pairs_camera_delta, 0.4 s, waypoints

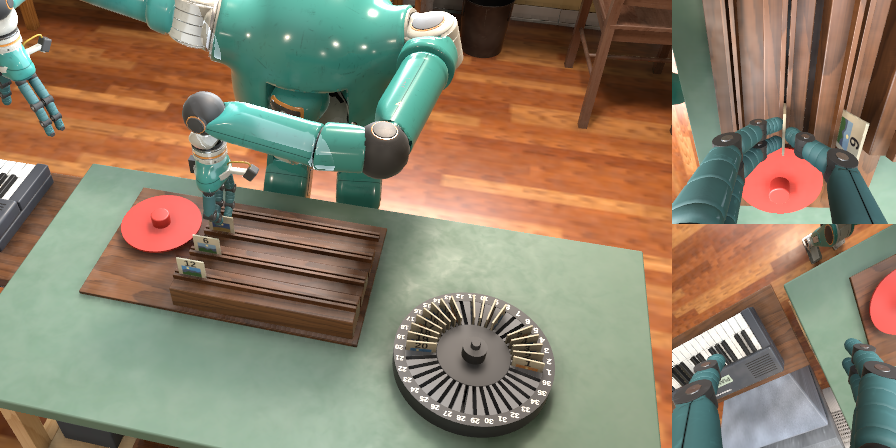R -591 -216 1403, -1 70 71, 80 43 -42, 126, tips 0 -75 146, 12 74 147, -12 74 147. L -219 -17 1371, 0 71 71, -24 69 -69, 0, tips 0 9 146, 12 -9 147, -12 -8 147. Base. Camera 1039, 0 -70 -71

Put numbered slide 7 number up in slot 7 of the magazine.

R: position x=+0 y=+0 z=+0 rotation rx=+0.1 ry=-0.3 rz=-0.1 index index_x=+0 index_y=+0 index_z=+0 middle middle_x=+0 middle_y=+0 middle_z=+0 | L: position x=+31 y=-14 z=-34 rotation rx=+0.5 ry=-0.3 rz=-0.3 grip=-1 thumb thumb_x=+0 thumb_y=-32 thumb_z=-22 index index_x=+0 index_y=+26 index_z=-16 middle middle_x=+0 middle_y=+25 middle_z=-16 | base forward=+0 left=+0 turn_left=+0.0
